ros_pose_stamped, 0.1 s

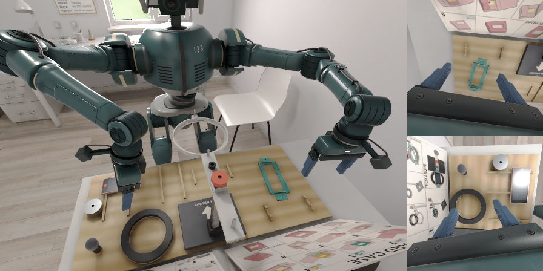R 496 -226 201, 7 -29 -96, -97 -23 0, 74. L 566 328 223, -1 0 -100, -14 -99 0, 96. Base. Camera 815 -89 659, -72 18 -67, 23 97 1
right_pose: {position: {x: 0.4959, y: -0.2257, z: 0.2012}, orientation: {x: 0.775, y: -0.614, z: 0.118, w: 0.092}}
right_gripper: {position: 0.0740}
left_pose: {position: {x: 0.5663, y: 0.3280, z: 0.2230}, orientation: {x: -0.997, y: 0.071, z: 0.004, w: 0.001}}
left_gripper: {position: 0.0962}
base: {forward: 0.0000, left: 0.0000, turn_left: 0.000}

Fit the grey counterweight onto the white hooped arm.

right_pose: {position: {x: 0.4743, y: -0.2633, z: 0.1732}, orientation: {x: 0.774, y: -0.608, z: 0.137, w: 0.108}}
left_pose: {position: {x: 0.5663, y: 0.3278, z: 0.2233}, orientation: {x: -0.997, y: 0.071, z: 0.004, w: 0.001}}
base: {forward: -0.0001, left: -0.0001, turn_left: 0.000}
